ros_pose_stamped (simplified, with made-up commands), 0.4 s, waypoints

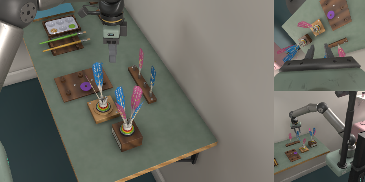R 531 304 1051, -4 -18 -98, 42 89 -18, 35. Camera 222 -488 1873, 30 58 -76, 92 -40 5
pose: {position: {x: 0.5313, y: 0.3042, z: 1.0514}, orientation: {x: 0.215, y: 0.972, z: -0.093, w: 0.000}}
gripper: {position: 0.0349}

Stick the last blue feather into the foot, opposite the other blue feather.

pose: {position: {x: 0.5863, y: 0.2862, z: 1.0438}, orientation: {x: 0.438, y: 0.897, z: -0.054, w: 0.000}}
